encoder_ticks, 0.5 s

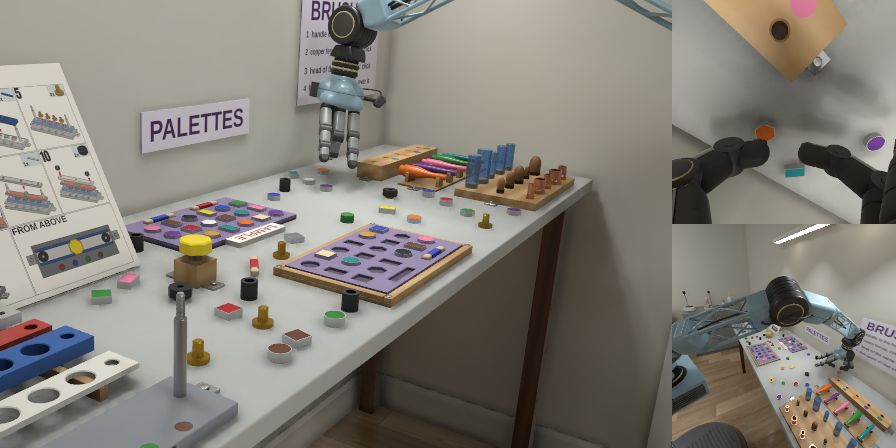R joints 47 63 30 63 -21 58 -132, 823 -428 38, 11 12 -99, -36 93 7, 27, tips 0 -26 158, 30 121 160, 0 24 160, -30 125 157. Torso joints 450. Camera 489 1177 375, 18 -94 -29, -98 -21 6
2581,2765,2394,2761,1810,2707,543,27,0,-26,158,30,121,160,0,24,160,-30,125,157,450

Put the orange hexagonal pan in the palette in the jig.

2576,2786,2389,2720,1810,2711,545,27,0,-27,158,30,124,157,0,23,160,-30,125,157,450
